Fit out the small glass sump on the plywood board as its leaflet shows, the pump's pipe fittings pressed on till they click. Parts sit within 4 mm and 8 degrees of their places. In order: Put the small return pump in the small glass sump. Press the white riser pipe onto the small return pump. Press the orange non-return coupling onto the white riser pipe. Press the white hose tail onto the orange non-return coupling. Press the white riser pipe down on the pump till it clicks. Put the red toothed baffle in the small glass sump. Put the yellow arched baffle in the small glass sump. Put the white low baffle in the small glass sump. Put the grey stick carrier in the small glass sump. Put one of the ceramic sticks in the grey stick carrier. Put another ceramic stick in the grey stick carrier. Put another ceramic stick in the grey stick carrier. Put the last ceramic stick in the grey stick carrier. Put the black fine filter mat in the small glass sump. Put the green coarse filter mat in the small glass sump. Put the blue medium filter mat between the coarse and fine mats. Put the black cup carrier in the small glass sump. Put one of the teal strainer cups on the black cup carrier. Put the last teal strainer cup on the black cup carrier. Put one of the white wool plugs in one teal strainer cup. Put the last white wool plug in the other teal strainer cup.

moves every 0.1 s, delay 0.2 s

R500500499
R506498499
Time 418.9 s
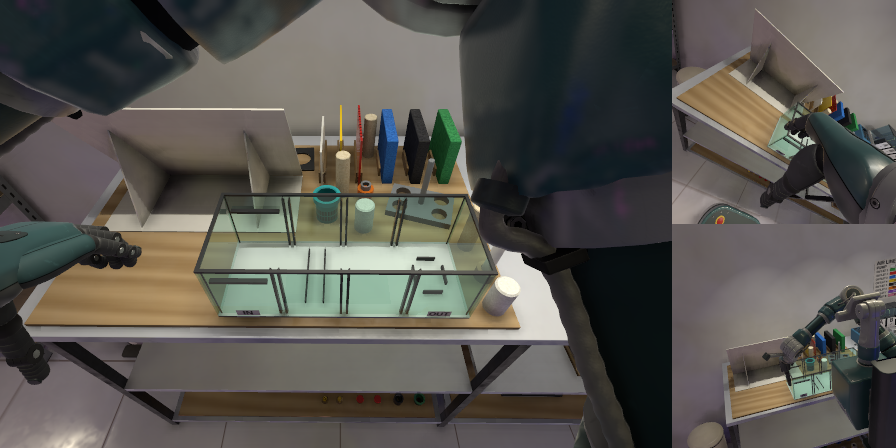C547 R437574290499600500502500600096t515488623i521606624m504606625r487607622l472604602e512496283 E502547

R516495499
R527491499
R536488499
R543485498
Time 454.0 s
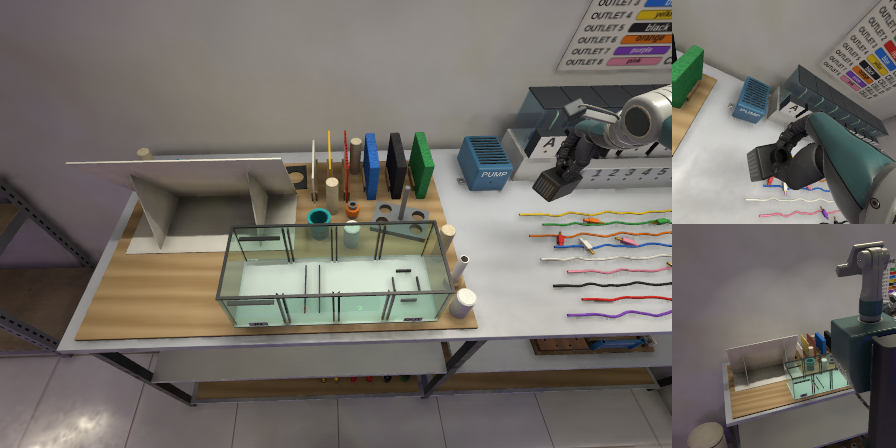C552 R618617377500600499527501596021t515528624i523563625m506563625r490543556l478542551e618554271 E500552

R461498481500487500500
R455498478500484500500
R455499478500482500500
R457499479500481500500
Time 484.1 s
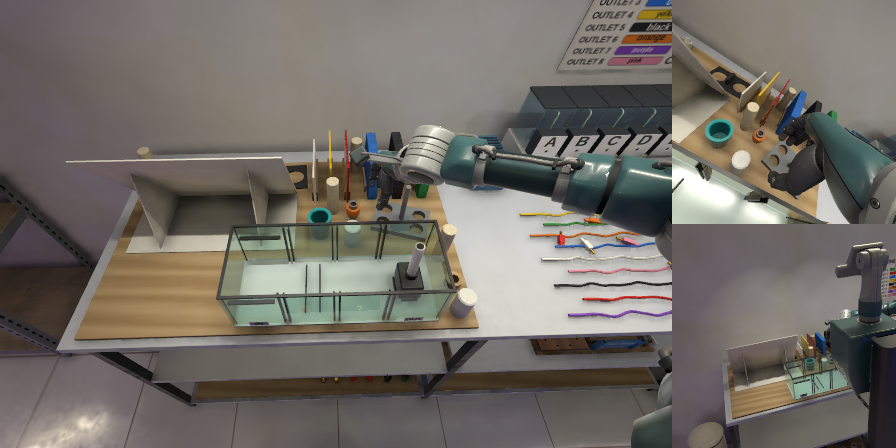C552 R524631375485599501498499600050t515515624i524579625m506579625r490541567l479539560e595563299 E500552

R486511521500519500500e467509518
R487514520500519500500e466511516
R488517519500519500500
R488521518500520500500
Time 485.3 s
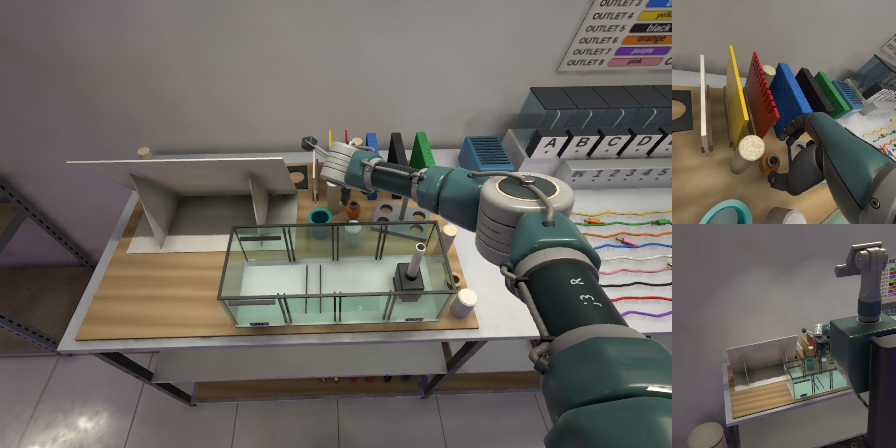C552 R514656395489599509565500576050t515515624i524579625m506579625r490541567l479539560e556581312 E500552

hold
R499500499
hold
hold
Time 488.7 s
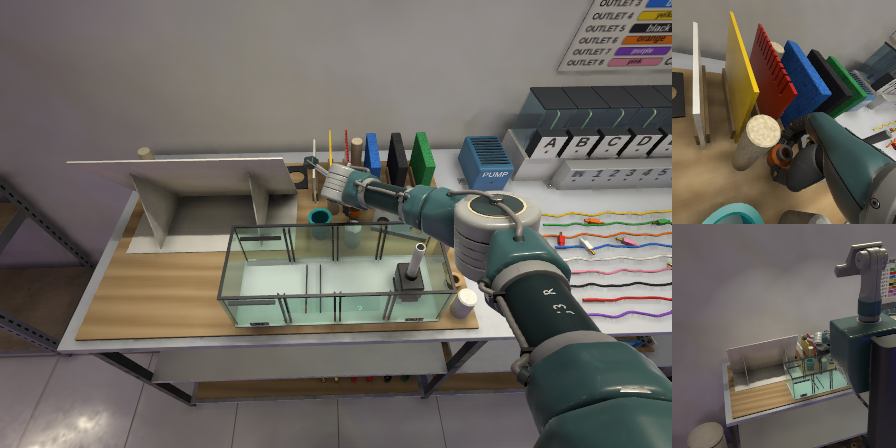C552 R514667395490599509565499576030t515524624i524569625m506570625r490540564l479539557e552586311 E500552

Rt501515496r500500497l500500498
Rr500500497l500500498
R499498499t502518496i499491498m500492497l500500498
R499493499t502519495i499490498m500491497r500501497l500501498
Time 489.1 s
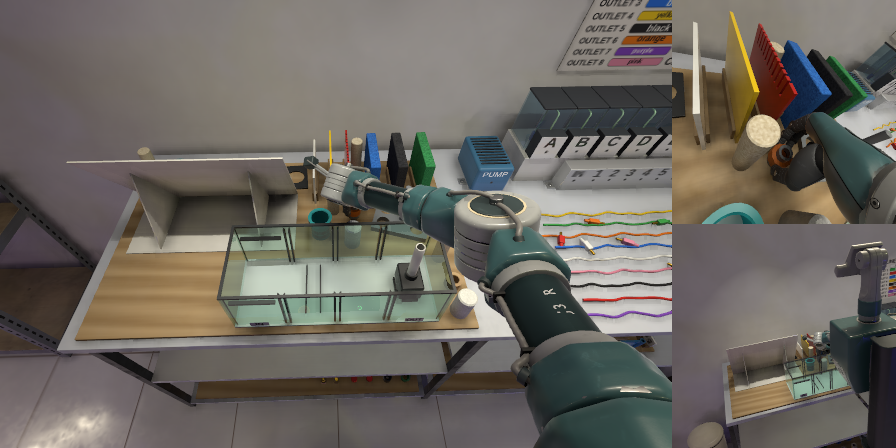C552 R514667395490599509565499576030t515524624i524568625m506569625r490540560l479539554e552586311 E500552

R500486499t502520494i499489497m500490496
R501476497l500501499
R502467495t502521494i498489497r499501499l500501499e516481504
R504458489e523475504
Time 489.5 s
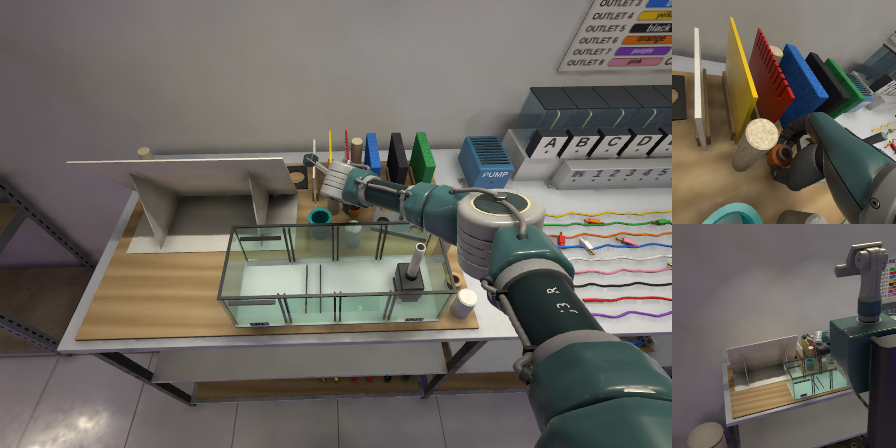C552 R514664395490599509565499576029t515525624i524568625m506569625r491541557l479540552e555584312 E500552

R508454482499500499500t503523493i498489497m499489496r499501499
R512455475t503524493i498488497r500501499
R515459470
R518463465m500489496e540479489
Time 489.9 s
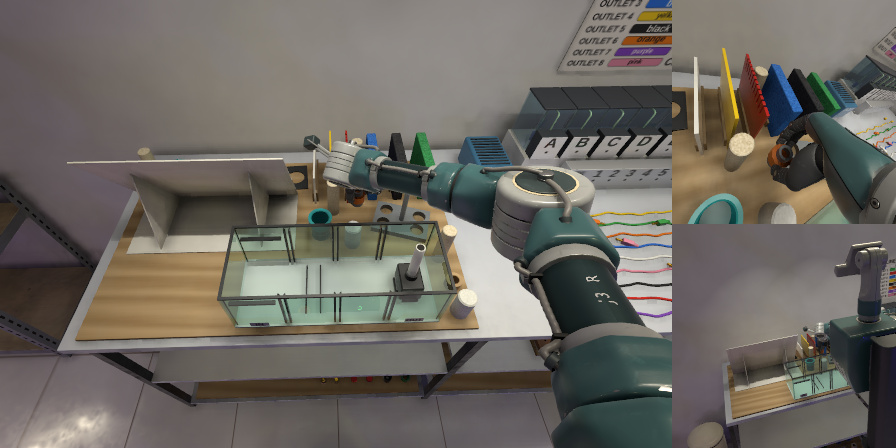C552 R517646390490599510565499576029t515525624i524568625m506569625r490542556l478541551e567574312 E500552

R520467462e538481487
R521471459e537484484
R521473458e536487481
R521475457e535487479
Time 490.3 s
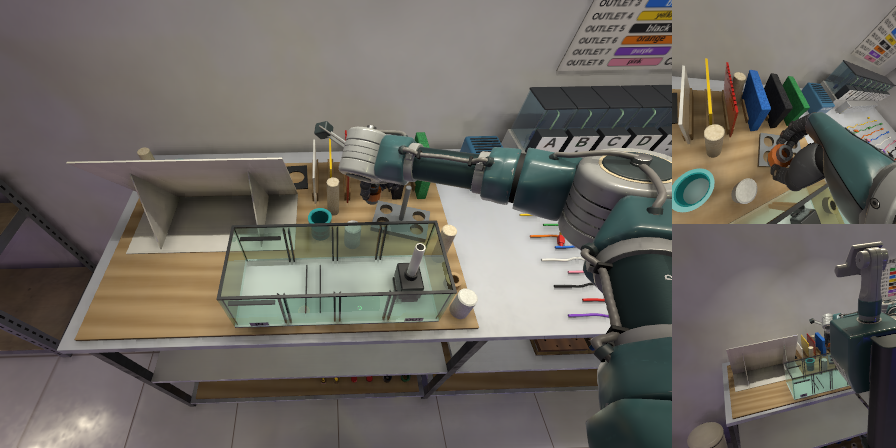C552 R525631375490599510565499576029t515525624i524568625m506569625r490543556l478541551e584565306 E500552

R521476457e534488477
R522477457e533488475
R522478458e532489473
R520487460e527494474
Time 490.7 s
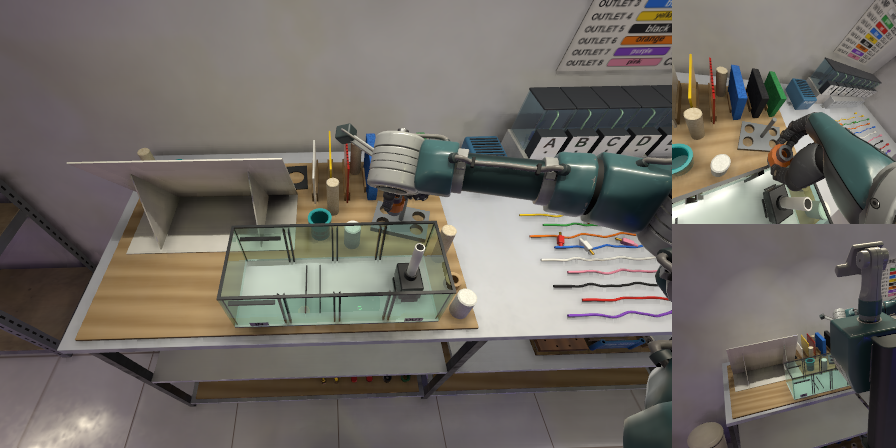C552 R534621358490599510565499576029t515525624i524568625m506569625r490543556l478541551e598560297 E500552

R517498465e521499477
R511511477e514504484
R505517488
R501516495
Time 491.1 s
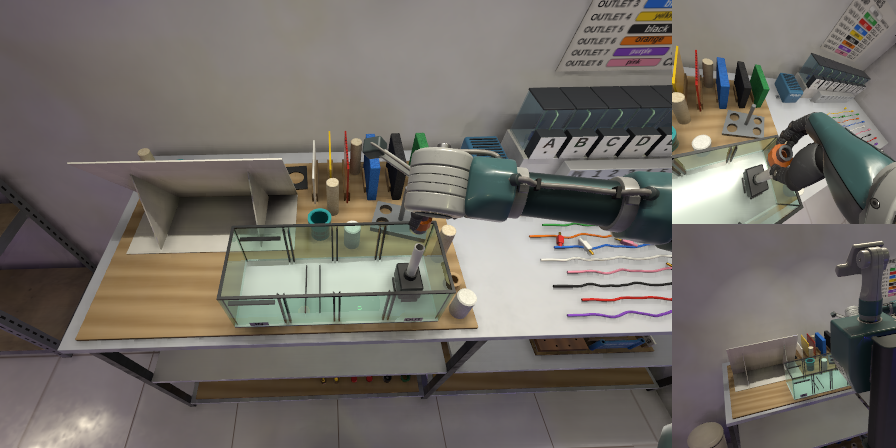C552 R541617344490599510565499576029t515525624i524568625m506569625r490543556l478541551e606559290 E500552

R499510498
R499505499
R499502499
hold
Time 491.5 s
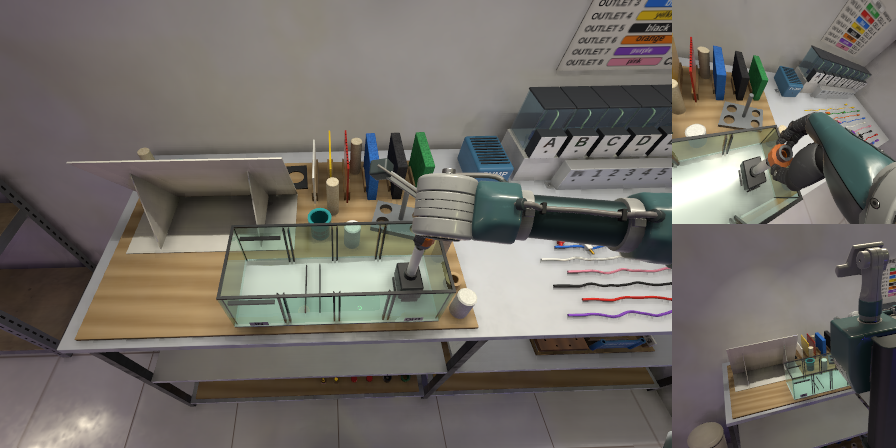C552 R543623341490599509565499576029t515525624i524568625m506569625r490543556l478541551e607561288 E500552

hold
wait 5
R498500499
R498501499501500500500
R498502499502500501500
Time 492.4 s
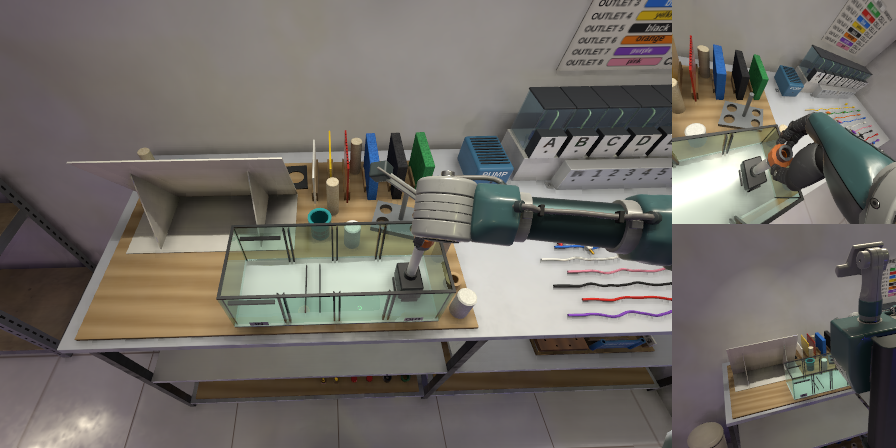C552 R543623341490599509565499576029t515525624i524568625m506569625r490543556l478541551e607562288 E500552

R498503499503500501500
R499503499
R499504499501500500500
R499505500
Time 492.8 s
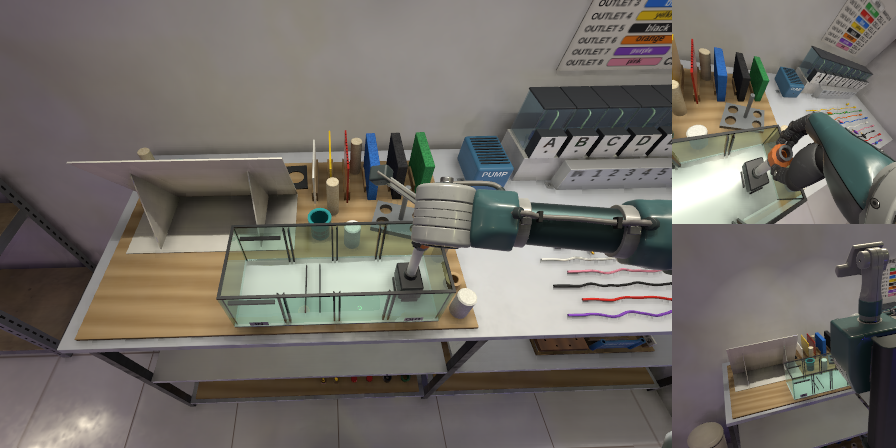C552 R543625341489599512565498576029t515525624i524568625m506569625r490543556l478541551e607563287 E500552

R498505499
R498505499
R499506499
R499507499
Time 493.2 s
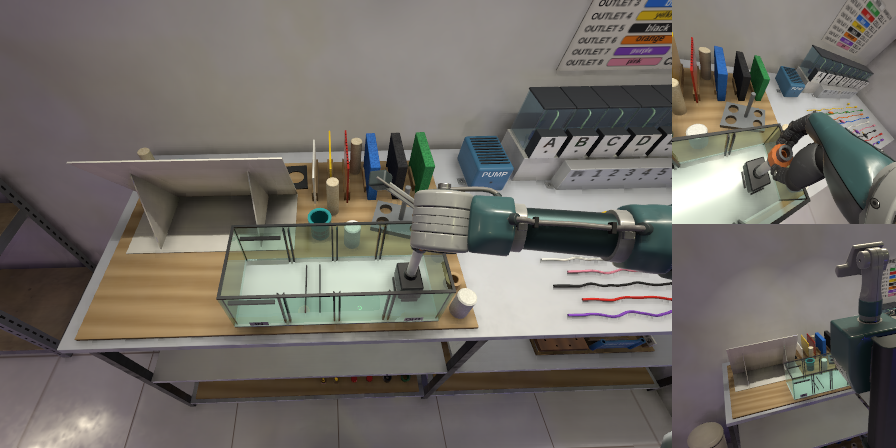C552 R543627342489599512565497576029t515525624i524568625m506569625r490543556l478541551e607564288 E500552

R500508499
R500508499
R499508499
R499510499
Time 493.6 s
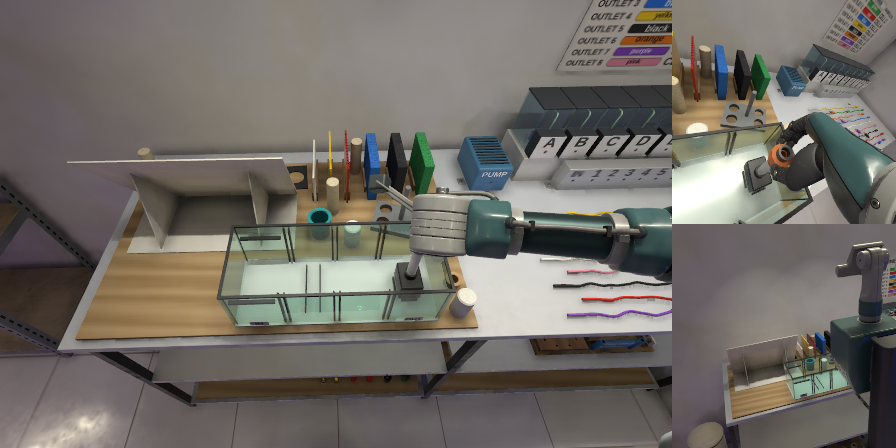C552 R543628342489599513564497576029t516525624i524568625m506569625r490543556l478541551e607565288 E500552

R499511499
R500512499
R500512499
hold
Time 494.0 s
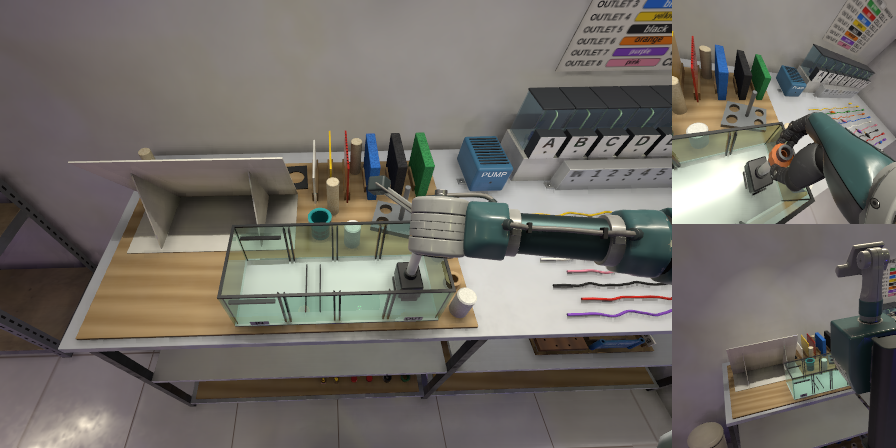C552 R543630343489599513565497576028t516525624i524567625m506568624r490543556l478541551e607566289 E500552

hold
R499505499
R499502498
R500500498e501497499
R500498498e501496499
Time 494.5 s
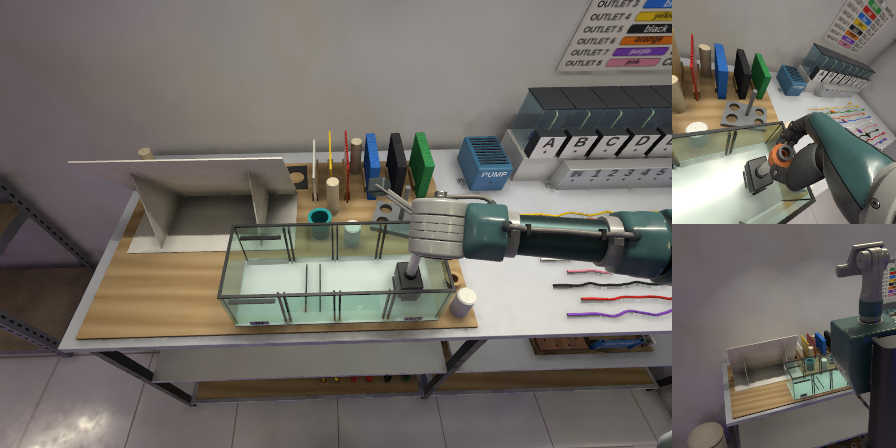C552 R543630343489599513565497576028t516525624i524567625m506568624r490543556l478541551e607566289 E500552

Re501497499
hold
R499498499
hold
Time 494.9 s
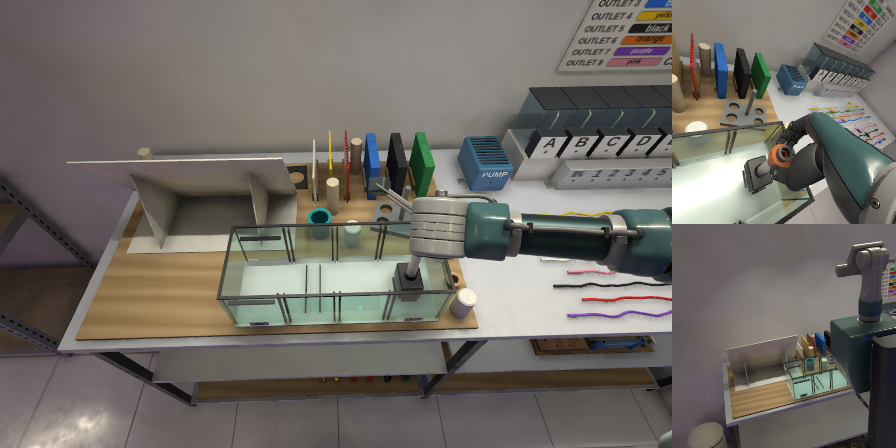C552 R543630341489599512565498576029t516525624i524567625m506568625r490543556l478541551e607565288 E500552

hold
Rt501512497i499494498m500494498
Rt501500500i500499500m500499500
Rt500499500i500501500m500501500
R499499499t500499500i500502500m500502500
Rt500499500i500502500m500502500
Rt500498500i500503500m500503500
Rt499493500i500508500m500507500r500500503l500500502
Rt499494500r500499504l500499503
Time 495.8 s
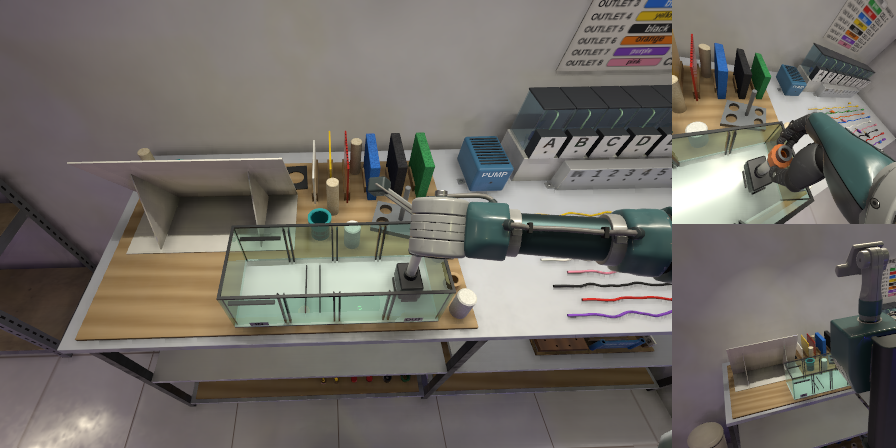C552 R543629342489599512565497576035t516521625i524571626m506572625r490543556l478541551e607565288 E500552

Rr500497504l501498506
Rr500498505
Rr500499505l500500503
Rm501500500r500501503l500500502
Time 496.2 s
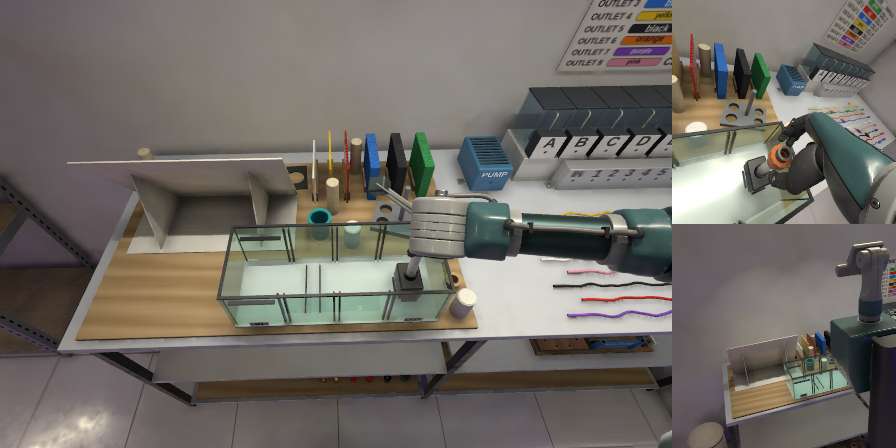C552 R543629342489599512565498576047t515516625i524578626m506578625r490540561l479539556e607565288 E500552

Rr500500502l500500502
Rr500500502
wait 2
R499492499
R499483499
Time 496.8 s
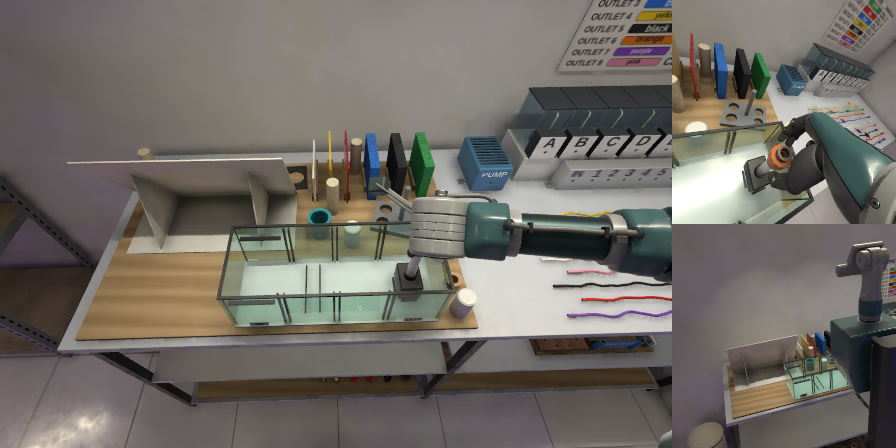C552 R543629342489599512565498576048t515515625i524578626m507578625r490540566l479539559e607565288 E500552

R499474499
R498469498
R499469499
R499475499
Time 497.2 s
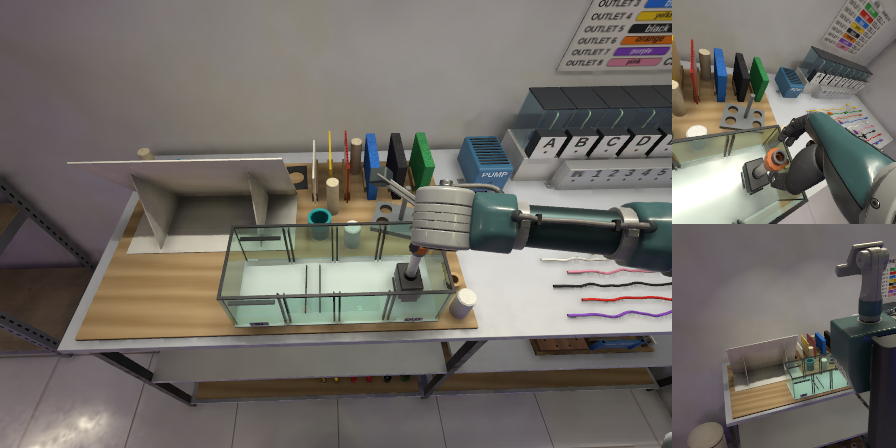C552 R543622342489599512565498576048t515515625i524578626m507578625r490540566l479539559e608561287 E500552

R499488499
R498499499e500498500
R499503499e499499500
R499502499e501498499
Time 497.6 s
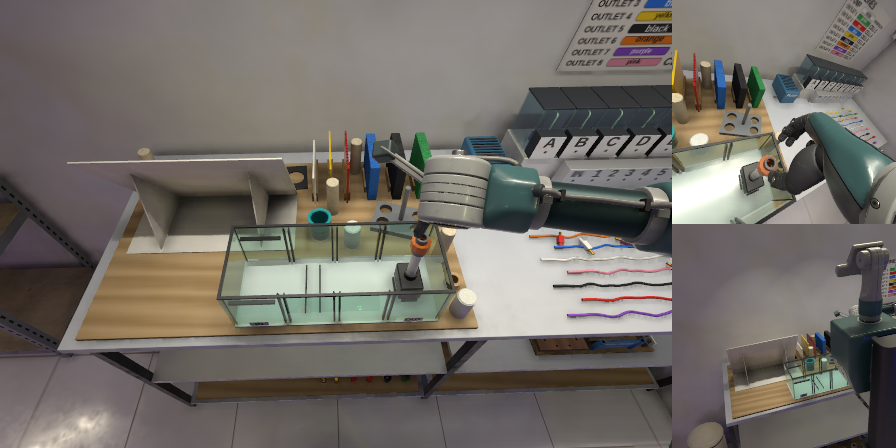C552 R543614341489599512565498576048t515515625i524578626m507578625r490540566l479539559e608559287 E500552

hold
hold
B500500501
B500501506
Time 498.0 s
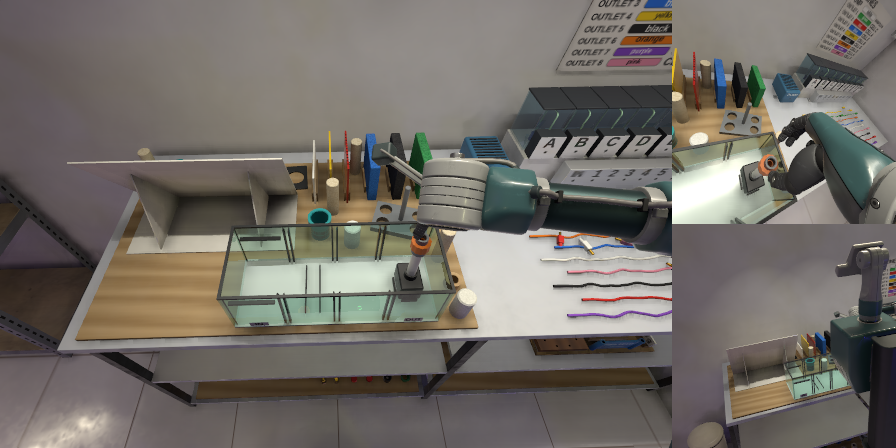C552 R543615341489599512565498576048t515515625i524578626m507578625r490540566l479539559e608558287 E500552

B501502516
B502504528
B503506540
B503508551
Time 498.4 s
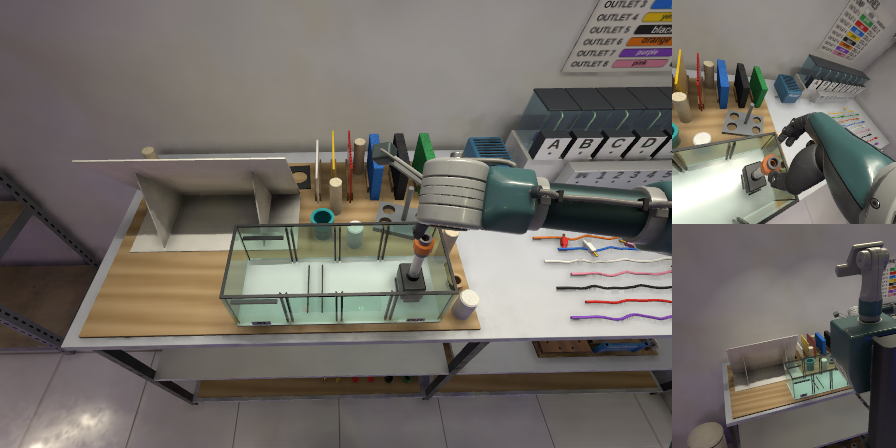C552 R542615342489599512565498576048t515515625i524578626m507578625r490540566l479539559e607558289 E500552

B504509560
B504510567
B504511573
R499499499 B504511577
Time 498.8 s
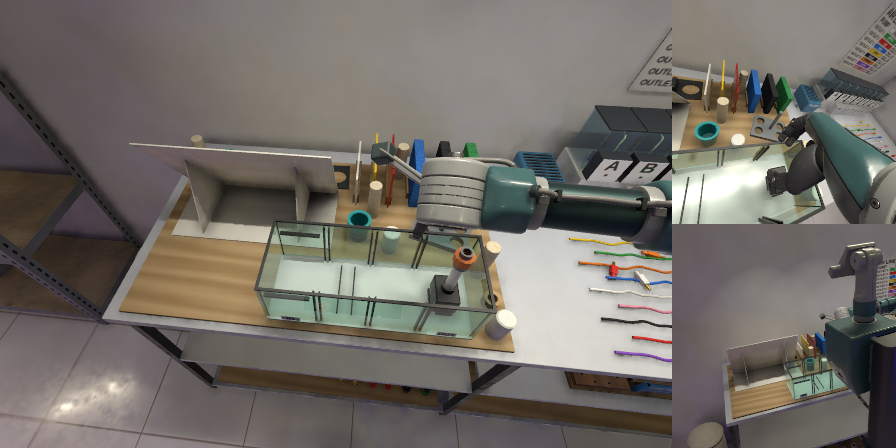C552 R542615342489599512565498576048t515515625i524578626m507578625r490540566l479539559e605558290 E500552

B505512580
B505512581
B505512580
B504511577
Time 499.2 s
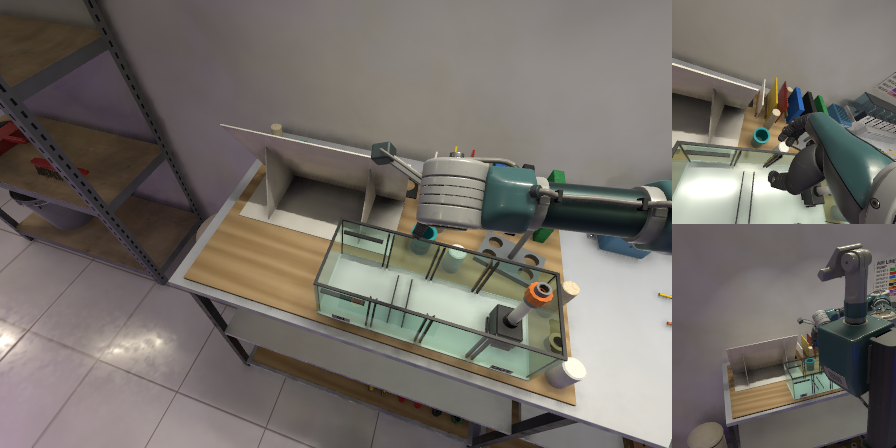C552 R542614341489599512565498576048t515515625i524578626m507578625r490540566l479539559e605558291 E500552

B504511572
B504510565
B504509557
B503507549
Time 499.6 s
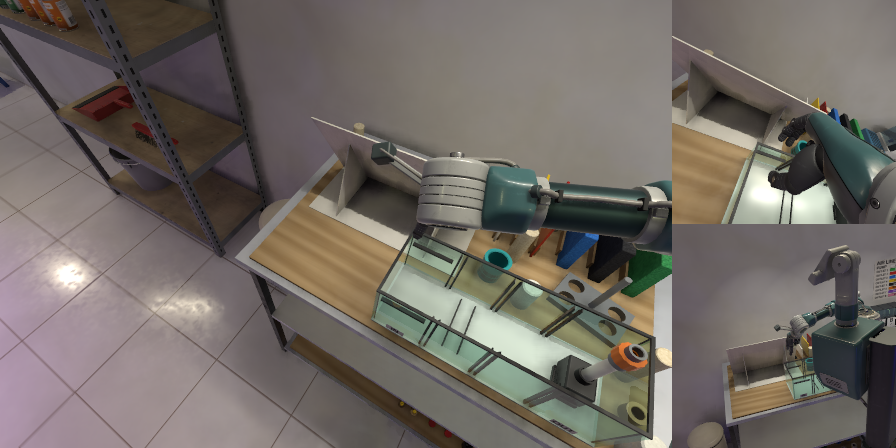C552 R543614341489599512565498576048t515515625i524578626m507578625r490540566l479539559e606558290 E500552

B502505539
B502503527
B501502514
B501501507
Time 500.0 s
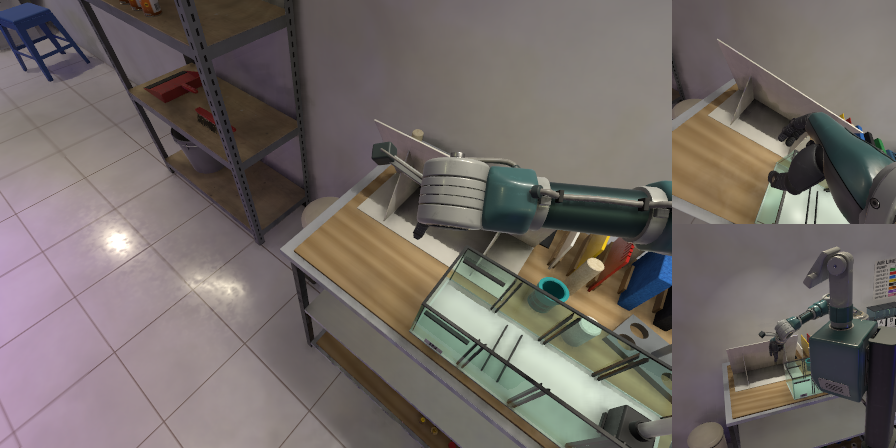C552 R543614341489599512565498576048t515515625i524578626m507578625r490540566l479539559e608558288 E500552

B502499509
B505497520
B508495533
B511494545
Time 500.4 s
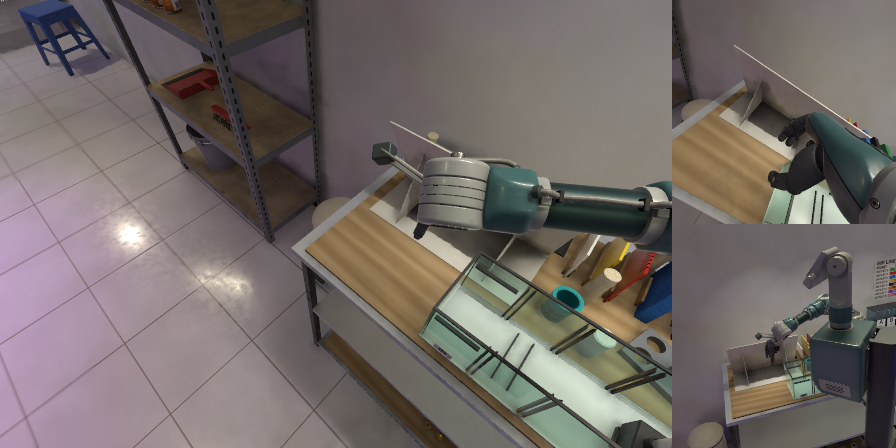C552 R543614342489599512565498576048t515515625i524578626m507578625r490540566l479539559e608558289 E500552

B513493555
B515493563
B517492570
B518491575
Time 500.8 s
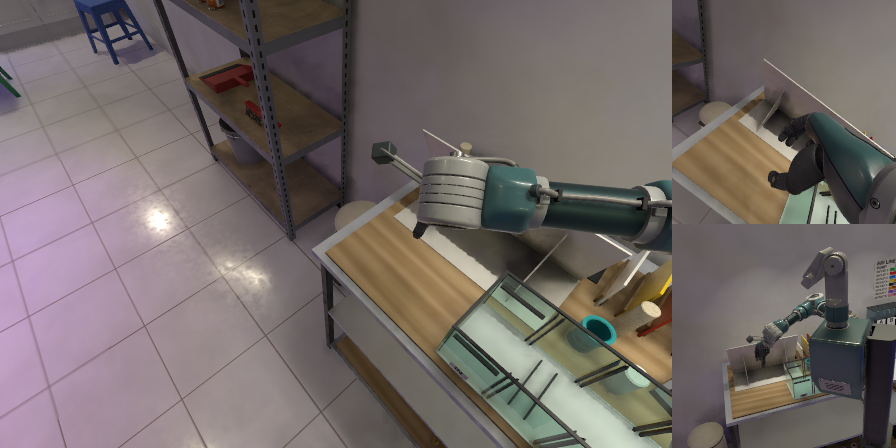C552 R542615342489599512565498576048t515515625i524578626m507578625r490540566l479539559e607558291 E500552

B519490578
B520490580
B520491580
B519491579
